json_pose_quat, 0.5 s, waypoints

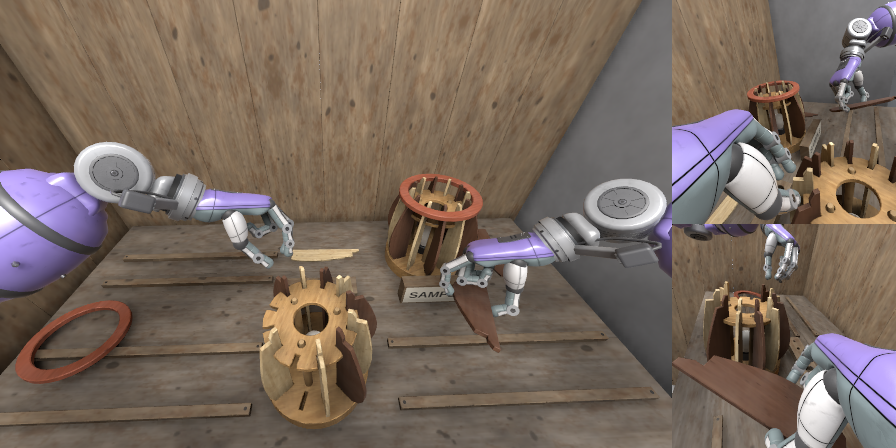R 371 -233 194, -32 26 -91, 55 84 4, 36, tips 16 12 113, 15 82 115, 6 45 63, -11 42 56. L 434 80 257, -27 -38 -89, -63 76 -14, 18, tips 15 -30 124, 24 -64 126, 7 -64 125, -10 -40 64. Base. Camera 147 -4 558, 77 -4 -64, -5 -100 0
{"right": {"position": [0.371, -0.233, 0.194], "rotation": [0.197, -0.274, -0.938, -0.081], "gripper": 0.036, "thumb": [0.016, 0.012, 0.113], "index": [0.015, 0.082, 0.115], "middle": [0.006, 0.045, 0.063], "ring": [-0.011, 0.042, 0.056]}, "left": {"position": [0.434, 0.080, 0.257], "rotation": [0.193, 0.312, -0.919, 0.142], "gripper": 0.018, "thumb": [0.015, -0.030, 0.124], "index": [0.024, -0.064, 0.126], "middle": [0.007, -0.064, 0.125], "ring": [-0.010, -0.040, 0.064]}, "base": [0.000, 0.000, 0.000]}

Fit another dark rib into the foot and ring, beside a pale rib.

{"right": {"position": [0.371, -0.232, 0.194], "rotation": [0.196, -0.275, -0.938, -0.083], "gripper": 0.021, "thumb": [0.016, 0.020, 0.113], "index": [0.016, 0.074, 0.113], "ring": [-0.010, 0.042, 0.056]}, "left": {"position": [0.456, 0.031, 0.285], "rotation": [0.030, 0.053, -0.994, 0.092], "gripper": 0.020, "middle": [0.007, -0.065, 0.125], "ring": [-0.010, -0.040, 0.066]}}
